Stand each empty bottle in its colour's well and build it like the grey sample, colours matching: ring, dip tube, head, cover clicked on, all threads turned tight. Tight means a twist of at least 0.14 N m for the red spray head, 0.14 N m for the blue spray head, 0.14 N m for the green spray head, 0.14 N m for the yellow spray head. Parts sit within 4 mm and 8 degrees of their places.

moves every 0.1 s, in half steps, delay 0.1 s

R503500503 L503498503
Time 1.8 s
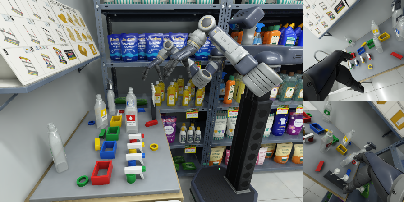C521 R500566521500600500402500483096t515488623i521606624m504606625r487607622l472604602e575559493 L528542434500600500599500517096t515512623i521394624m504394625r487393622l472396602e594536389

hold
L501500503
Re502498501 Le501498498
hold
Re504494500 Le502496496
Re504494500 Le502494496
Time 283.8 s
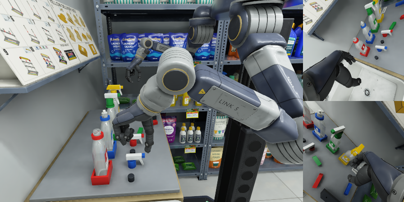C521 R473564503513599503404514477028t515525624i524568625m506568625r490540566l479539560e558533539 L487566341500600500584500445057t515489625i524417626m506417626r490460566l479461559e575551320

R543512571499536506500e573518481
R541512568500534504500
R536510559500530504500
R531508550502526505500
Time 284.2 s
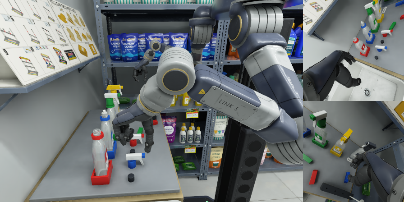C521 R482566519510600499401510504028t515525624i524568625m506568625r490540566l479539560e575538535 L487566341500600500584500445057t515489625i524417626m506417626r490460566l479461559e575551320

R526508546503524503500e513568438
R530508552503526503500e480616389
R537514560500532504500e468610377
R541516566501536503500e473574397
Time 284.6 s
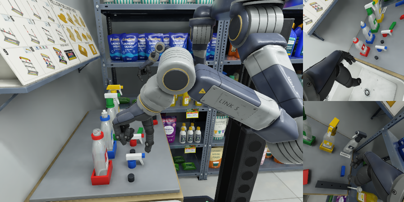C521 R488568530505600499403506524028t515525624i524568625m506568625r490540566l479539560e579552521 L487566341500600500584500445057t515489625i524417626m506417626r490460566l479461559e575551320

R542516568503536503500e475546422
R540518565503532503500e478532440
R535518556503530503500e477524453
R523518543504524502500e478516460
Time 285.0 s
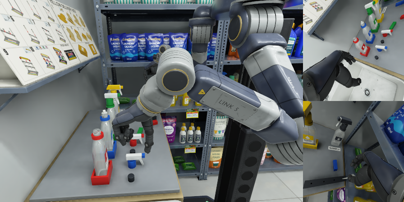C521 R496572544502600498412502548028t515525624i524568625m506568625r490540566l479539560e573564502 L487567340500600500584500445057t515489625i524417626m506417626r490460566l479461559e575552320

R516518529502516501500e482512466
R510512513502510501500e487508479
Re495504491
hold
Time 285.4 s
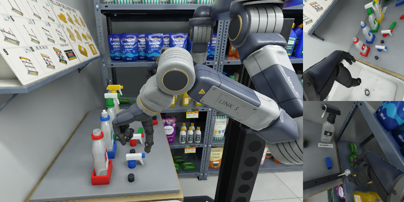C521 R499576551501600499420501560028t515525624i524568625m506568625r490540566l479539560e570567495 L487567341500600500584500445057t515489625i524417626m506417626r490460566l479461559e575551320

hold
R502500501
hold
R502504501t500504500i500496500m500495500
R502518501e491506481
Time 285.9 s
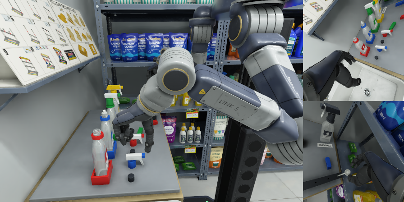C521 R499576551500600500420500560028t515525624i524568625m506568625r490540566l479539560e569567495 L487566341500600500584500445057t515489625i524417626m506417626r490460566l479461559e575552320

R502526501499498502500t500504500i500496500m500495500e487508470
R501524498t500504500i500496500m500495500e490506474
R502516501i500496500m500495500e493504482
R502510501t500503500i500496500m500495500e494502489
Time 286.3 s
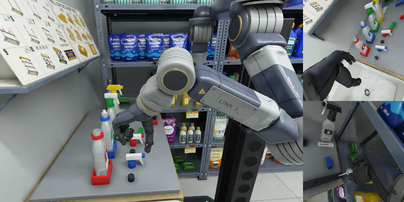C521 R499580551500600499420500559017t515530624i524563625m506562625r490540566l479539560e568569490 L487567340500600500584500445057t515489625i524417626m506417626r490460566l479461559e575551320

R502506501t500503500i500495500m500495500e494502493
Rt500501500i500495500m500499500
Rt500499500i500495500m500500499
Ri500495500
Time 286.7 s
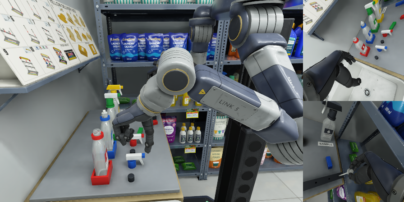C521 R499582551500600499420500559011t515532624i524557625m507559626r490540566l479539560e566569489 L487567340500600500584500445057t515489625i524417626m506417626r490460566l479461559e575552320

Ri500495500
Rt500503500i500499500m500499500
Rt501508498i499498498m500497499r500500498l500500499
R503492499t501512497i499497498m499495498r500500497l500500497
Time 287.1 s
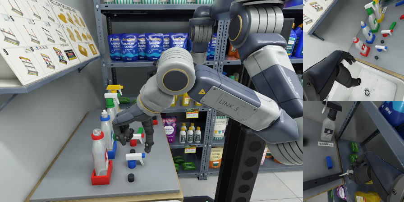C521 R499582551500600499420500559010t515531624i524553626m507558625r490540566l479539560e566569489 L487567340500600500584500445057t515489625i524417626m506417626r490460566l479461559e575551320

R503468499t501509497
R504440502t500508498r500500497l501500497
R504418502t500506498r500500497
R502408496t500504499i499497499m500497499l500500498
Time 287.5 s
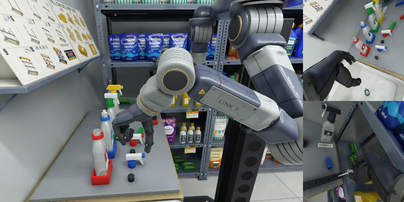C521 R499575551500600500420500559008t515533624i524554625m506558625r490540563l479539556e566568493 L487567340500600500584500445057t515489625i524417626m506417626r490460566l479461559e575551320

R497404488500494500500r500500497l500500498
R489416469500486500500t500504499r500501498l500501499
R478446436498474499500l500501499
R468472408498466499500
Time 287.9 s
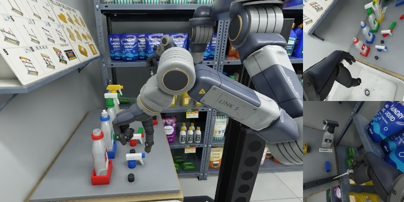C521 R498556548500600500417500555008t515533624i524554625m506557625r490540560l479540554e564562508 L487566341500600500584500445057t515489625i524417626m506417626r490460566l479461559e575551320

R465482398500464500500
R467482399500464500500
R469482400500462500500i499496499
R471480400500462500500e471488516
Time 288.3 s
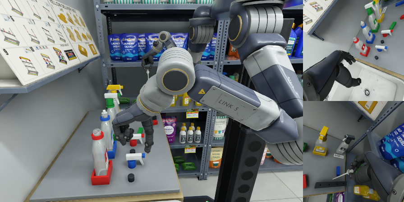C521 R490551527500600500405500532007t514533624i524554625m506555624r490541559l479541554e559562510 L487567340500600500584500445057t515489625i524417626m506417626r490460566l479461559e575551320

R471480400500462500500t501504499e467484521
R471478400499464502500t501505499m500499500r499501499e457482519
R469478400497464501500e453476523
R469478400497462501500i499495498e456460542
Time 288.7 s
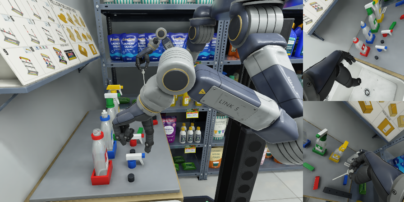C521 R483546505500600501400500504006t514533624i524554626m506555624r490541559l479541554e551558514 L487567341500600500584500445057t515489625i524417626m506417626r490460566l479461559e575552320

R471478400499462502500e456446553
R473478401500464500500l500500499e442448538
R473476401498464499500t502505499e427456512
R472476399497462501500e422462495
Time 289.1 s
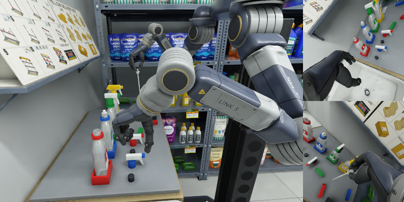C521 R476541483500600501403500475006t514534624i524554626m506554624r490542559l478541553e540548523 L487566340500600500584500445057t515489625i524417626m506417626r490460566l479461559e575551320

R472476399499464502500
R471476400499464502500
R473474401499462502500
R474474399497462501500
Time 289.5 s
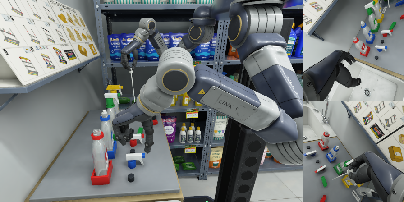C521 R469536460500600501414500449005t514534624i524554626m506554624r490542558l478541553e522540520 L487567340500600500584500445057t515489625i524417626m506417626r490460566l479461559e575552320

R474476399497464501500
R473476401499464502500e436458451
R473476401499464502500e440454448
R473476401499464502500
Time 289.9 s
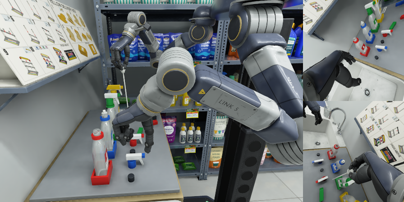C521 R463531438500600501432500427005t514534624i524554626m506554624r490542558l478541553e506531510 L487567340500600500584500445057t515489625i524417626m506417626r490460566l479461559e575552320

R473476401499462502500
R473476401497462501500
R473478401497464501500
R472480403499464502500
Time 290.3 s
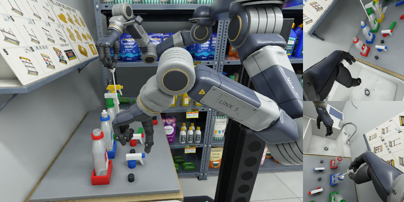C521 R456526416500600500455500411005t514534624i524554626m506554624r490542558l478541553e495521495 L487567340500600500584500445057t515489625i524417626m506417626r490460566l479461559e575552320

R474482404499464502500
R475484406499466502500
R477488416499472502500
R479494432499482502500
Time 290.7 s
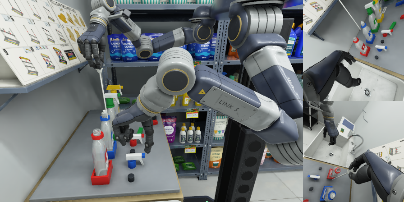C521 R450522394499600500481500402005t514534624i524554626m506554624r490542558l478541553e489511475 L487567340500600500584500445057t515489625i524417626m506417626r490460566l479461559e575552320

R486504452497492501500
R490508472
R497506492499500502500
hold
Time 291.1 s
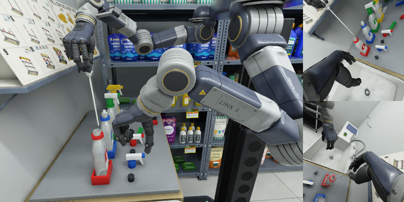C521 R446523381499600499490499401005t514534624i524554626m506554624r490542558l478541553e489506462 L487567340500600500584500445057t515489625i524417626m506417626r490460566l479461559e575552320

R503500503
hold
hold
R502508494
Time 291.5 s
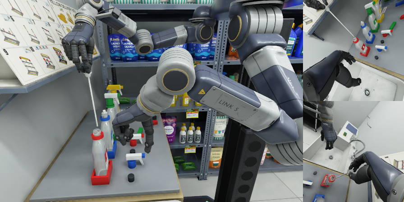C521 R446523381499600499490499401005t514534624i524554626m506554624r490542558l478541553e489506462 L487567340500600500584500445057t515489625i524417626m506417626r490460566l479461559e575552320

R501520487
R503540493
R504560502
R502580510
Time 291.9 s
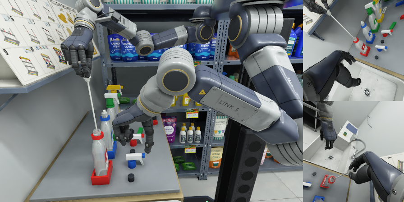C521 R446528379499600500490499401005t514534624i524554626m506554624r490542558l478541553e489508461 L487567340500600500584500445057t515489625i524417626m506417626r490460566l479461559e575552320

R503596514498500499500
R503604514496500500500e516560524
R502604510496500500500e519556521
R502600510496500500500e520552513
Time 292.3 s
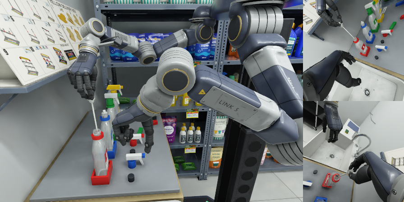C521 R446548380499600498490498401005t514534624i524554626m506554624r490542558l478541553e492520465 L487567340500600500584500445057t515489625i524417626m506417626r490460566l479461559e575552320

R503596508
R504584506497500501500
R505570504497500501500
R503546503
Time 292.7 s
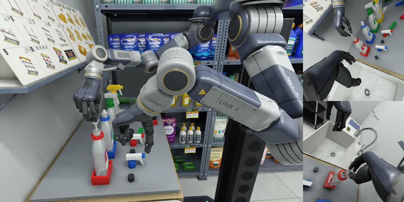C521 R446570381499600496490496401005t514534624i524554626m506554624r490542558l478541553e497531467 L487567340500600500584500445057t515489625i524417626m506417626r490460566l479461559e575552320

R503526503
R503510503
R503504503
hold
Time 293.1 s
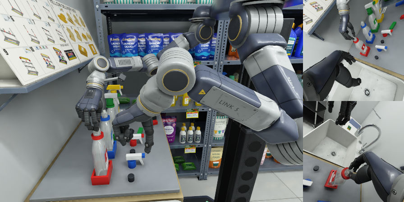C521 R446577382499600495490495401005t514534624i524554626m506554624r490542558l478541553e498534467 L487567340500600500584500445057t515489625i524417626m506417626r490460566l479461559e575552320

Rt503505499i498494498
hold
hold
Rt501503500i500497499
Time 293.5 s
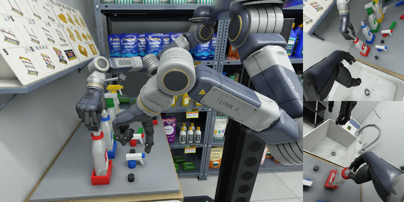C521 R446577382499600495490495401006t515534624i523555626m506554624r490542558l478541553e498534467 L487567340500600500584500445057t515489625i524417626m506417626r490460566l479461559e575552320

R501496503t499500500i501500500
Rt499499500i500502500m500502500
Rt500497500i500503500m500503500
R504498502t500496500i500504500m500505500
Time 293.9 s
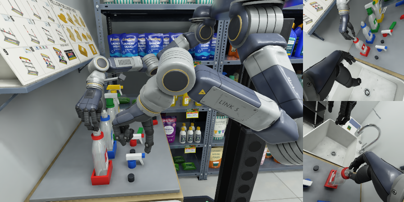C521 R446577382499600495490495401007t515533624i524555626m506555624r490542558l478541553e498534467 L487567340500600500584500445057t515489625i524417626m506417626r490460566l479461559e575552320

Rt500492500i500511500m500509501r500500502l500500502
Rt500495500m500509501r500499505l501499504
Rm500507501l500500503
Rr500499504l500500503
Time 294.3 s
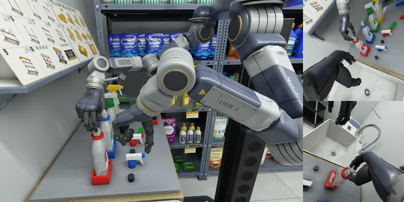C521 R446577382499600495490495401023t514526625i524565626m506564625r490542560l478540555e498534467 L487567340500600500584500445057t515489625i524417626m506417626r490460566l479461559e575552320

R503494503r500499503l500500502 L502498505t500496500i500504500m501504500
R503476503r500500502 L501492522500498500500t500495500m501505500
R503458508498502499500m501501500r500500502l501500501 L500488546500496500500i500505500m500505500
R507456540493506501500l501500501 L498498571500494500500t500496500i500505500m500505500
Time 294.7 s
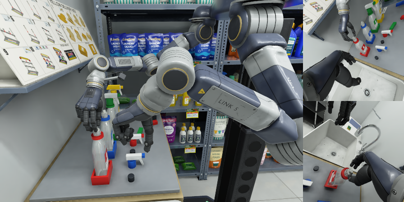C521 R446575382499600495490495401026t515526624i524567626m506567625r490540565l478540558e498534467 L487566342500600500584500446052t515487625i524420626m507420626r490460566l479461559e574552320

R511464575488512502500e518532580 L498510591500492500500t500500499i500501500m500501500
R517476601484516502500l500499501e535548596 L496520605499490502500t500495499i500503499m500503499r500500499l500500499
R521484609484518502500 L496526610499490502500t500498500i500502500m500501500r500501500l501500500
R522488610483518504500 L497530608500490500500t500497500i500503500m500502500r499500500e474526539
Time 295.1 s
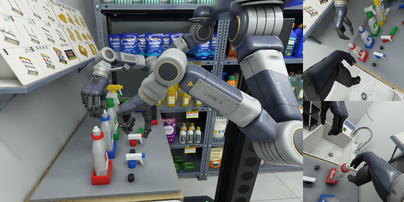C521 R447567395497599488482487403027t515526624i524567626m507568625r490540566l479540559e502540482 L486568360500600500587500451045t515483624i524424625m506424625r490460566l478461559e571556326

R523488608483518504500 L496532605500488500500t500494499i500504499m500504499r500500498l500499499e472524540
R524488606485518504500 L495536602500488500500t499500500i500499500m500499500r500500501l500499500
R524488606485518504500l501500500 L496538601499490502500i500498500m500499500r500500501l500500501
R524486606485518504500 L496540601501490503500t500503501
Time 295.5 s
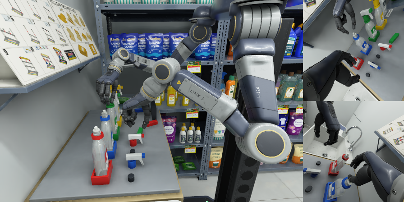C521 R452564418491597476469474409027t515526625i524567626m507568625r490540566l478539559e519553497 L485575383501600500591499458036t515478624i524428625m506427625r490460565l479461559e565562335

R525486609485516504500 L495542602502490501500
R525486609486516507500 L496544601500490500500
R526484607486518507500e571526502 L497544599499490502500
R525482604486518507500e562520498 L497546597499490502500
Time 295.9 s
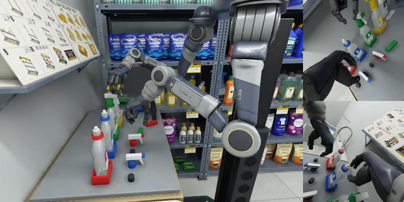C521 R457561442482592466458462418027t515526625i524567626m507568625r490540566l479539559e538562500 L483585406500600500594500465041t515481624i524425625m506426625r490460566l479461560e559567348

R525482604486516507500 L496548596501490503500
R525482604486516507500 L494550595501490503500
R525482604486518507500 L496552596502490501500e422482534
R525480604487518510500 L496554596502490501500e422478545
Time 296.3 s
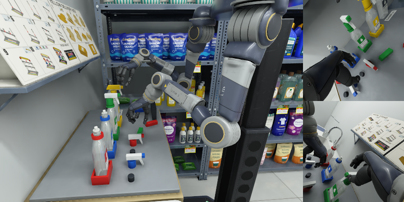C521 R461557465471587459450450429027t515526625i524567626m507568625r490540566l479539559e551566498 L482596427500600499596500473041t515481625i524425625m506426625r490460566l479461560e547566355

R524480602487516510500 L495558592502490501500e432478558
R522484590490514509500 L496562590502490501500e442478569
R519488578492514508500 L498562586502490501500e451476575
R513498560493512506500 L499560574502490501500
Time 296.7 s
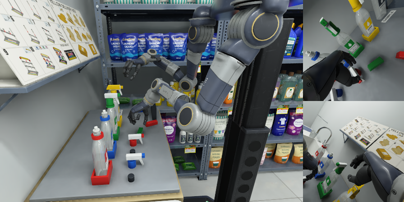C521 R466553486460580456446440441027t515526625i524567626m507568625r490540566l479539559e556567497 L481609447500600499598500480041t515481625i524425625m506426625r490460566l479461560e532561367

R511504540496508505500 L497558558502492501500
R507504518 L499550539502494501500
R503500503499500502500 L499536522500494500500
R502498496 L501518509
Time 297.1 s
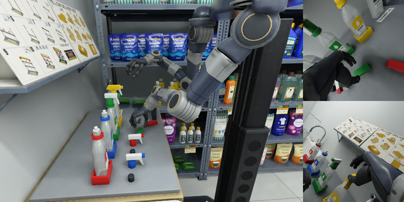C521 R468553497454577456445436447027t515526625i524567626m507568625r490540566l479539559e557567497 L480622461499600500599501486041t515481625i524425625m506426625r490460566l479461560e527557381

R502498494500500500500 L502506501
L502500496502500501500
hold
hold
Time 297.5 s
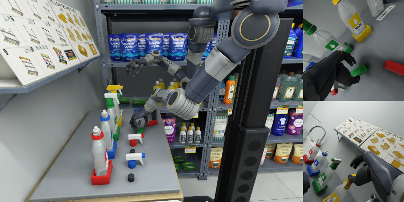C521 R468553496454577455445436447027t515526625i524567626m507568625r490540566l479539559e557567496 L480625462499600500599501488041t515481625i524425625m506426625r490460566l479461560e526557384

hold
hold
R502498494 L502498496
R502498494
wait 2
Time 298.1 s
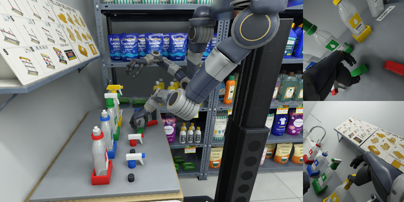C521 R468553496454577455445436447027t515526625i524567626m507568625r490540566l479539559e557567496 L480624462499600500599501488041t515481625i524425625m506426625r490460566l479461560e527557384

L501514498t500495500i500504500m500504500
L501528498t500494500m500505500
L501528498t500494500i500505500
L503520497t500495500i500505500m500505500
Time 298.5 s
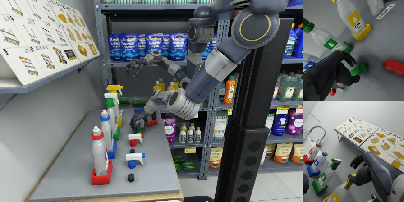C521 R468553496454577455445436447027t515526625i524567626m507568625r490540566l479539559e557567496 L480628462499600500599501488035t515478625i524428625m506429625r490460566l479461560e527557384

L503512497t500495500i500504500m500505500
L503506499t500496500i500505500m500505500
Lt500495500i500505500m500505500
Lt500500499i500505500m500499500
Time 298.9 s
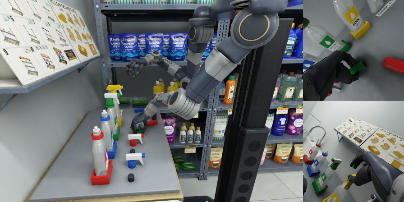C521 R468553496454577455445436447027t515526625i524567626m507568625r490540566l479539559e557567496 L480631462499600500599501488024t515472625i524433625m506434625r490460566l479461560e527557385

Lt500497499i500501500m500501500
Lt500492498i499502499m500503499r500500498l500500498
Lt501487497i499503498m500506498r500500497l501500497
Li499505499
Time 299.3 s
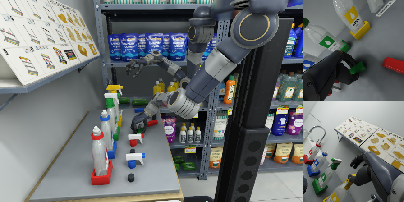C521 R467553496454577455445436447027t515526625i524567626m507568625r490540566l479539559e557567496 L480631462499600500599501488023t515472624i524435626m506435625r490460566l479461559e527557386

L502496496t501488497i499506499r500500497l501499497
L502480494499504502500r500500497
L501460494499510502500m499506498l500500498
L501442487501520503500r500500497l500500498e493504456
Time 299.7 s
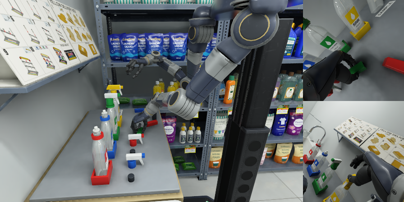C521 R467553496454577455445436447027t515526625i524567626m507568625r490540566l479539559e557567496 L480629462499600500599501487021t515471624i523435626m507435625r490460562l479460556e527557384

L502430481502528505500
L500424476502534505500r500499497l500499498
L498420475502536505500
L496418474502536505500e498498445
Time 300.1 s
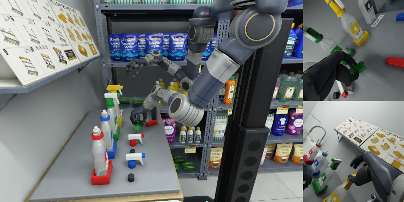C521 R467553496454577455445436447027t515526625i524567626m507568625r490540566l479539559e557567496 L479615459496600501595504468021t515471624i523435626m506435625r490460559l479460553e527559373

L496418474502536505500r500499498l500499498e491490446
L494418473502536505500e487486449
L492418473502536505500e482480451
L488418473505538504500r500498499e475472452
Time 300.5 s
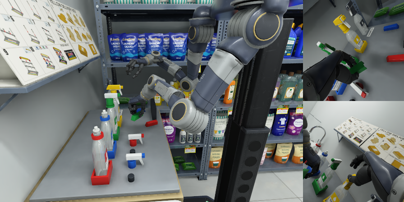C521 R468553496454577455445436447027t515526625i524567626m507568625r490540566l479539559e557567496 L478597453492600505582509444021t515471624i523435626m506435625r490459557l478459551e526558361

L485418474505538504500e468464453
L481420474505536504500e462458457
L475422476503536503500
L467426481506536502500
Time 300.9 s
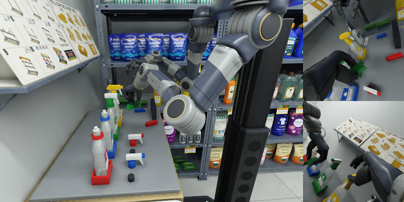C521 R468553496454577455445436447027t515526625i524567626m507568625r490540566l479539559e557567496 L474579448491599510563514423021t515471624i523435626m506435625r490457556l478459551e520550350

L459430489506536502500
L446440499506536502500
L436450507506538502500
L429466517506538501500
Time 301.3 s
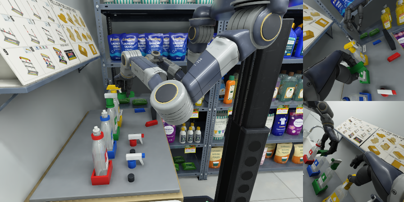C521 R468553496454577455445436447027t515526625i524567626m507568625r490540566l479539559e557567496 L464565446492598516539518410021t515471624i523435626m506435625r490457556l478459551e510539347

L428480526506536501500
L435492529508532501500
L446500525506528502500
L462508518504522502500
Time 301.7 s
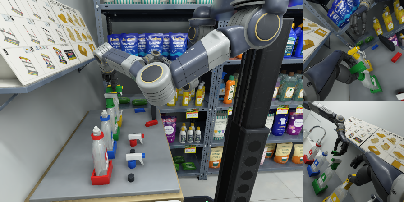C521 R467553496454577455445436447027t515526625i524567626m507568625r490540566l479539559e557567496 L448560452497598522514522404021t515471624i523435626m506435625r490457556l478459551e502530358

L476512511504516502500
L488508503
hold
hold
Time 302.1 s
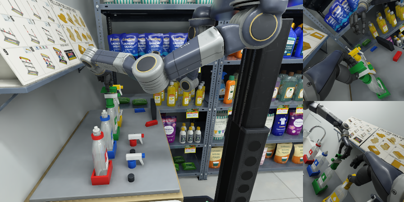C521 R467553496454577455445436447027t515526625i524567626m507568625r490540566l479539559e558567496 L442561455499597525502525403021t515471624i523435626m506435625r490457556l478459551e499526369

hold
L503500497
hold
L505500498
hold
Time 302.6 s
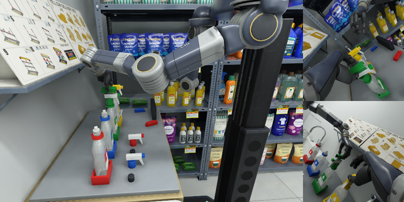C521 R468553496454577455445436447027t515526625i524567626m507568625r490540566l479539559e558567496 L442562455499597524502524403021t515471624i523435626m506435625r490457556l478459551e499526369

hold
hold
L502504496498506499500
L500510496499512497500t500489497i500506498r499500500
